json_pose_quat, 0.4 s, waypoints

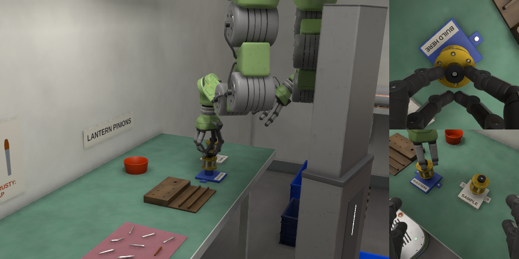R 320 -317 1017, 52 53 -68, 76 -64 8, 126, tips 18 -74 147, 18 74 147, -18 74 147, -18 -74 147. L 408 -99 896, 0 1 -100, 44 90 0, 22, tips 20 19 146, 18 -19 147, -18 -6 147, -18 7 147. Base. Camera -466 1146 1407, 58 -77 -27, -79 -61 2
{"right": {"position": [0.320, -0.317, 1.017], "rotation": [0.135, -0.823, -0.401, -0.379], "gripper": 0.126, "thumb": [0.018, -0.074, 0.147], "index": [0.018, 0.074, 0.147], "middle": [-0.018, 0.074, 0.147], "ring": [-0.018, -0.074, 0.147]}, "left": {"position": [0.408, -0.099, 0.896], "rotation": [0.001, -0.228, -0.974, -0.002], "gripper": 0.022, "thumb": [0.020, 0.019, 0.146], "index": [0.018, -0.019, 0.147], "middle": [-0.018, -0.006, 0.147], "ring": [-0.018, 0.007, 0.147]}, "base": [0.000, 0.000, 0.000]}

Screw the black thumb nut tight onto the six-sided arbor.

{"right": {"position": [0.321, -0.318, 1.017], "rotation": [0.134, -0.823, -0.401, -0.378]}, "left": {"position": [0.410, -0.099, 0.896], "rotation": [0.001, -0.229, -0.973, -0.002], "gripper": 0.044, "thumb": [0.019, 0.033, 0.146], "index": [0.018, -0.031, 0.146], "middle": [-0.018, -0.025, 0.146], "ring": [-0.018, 0.025, 0.146]}}
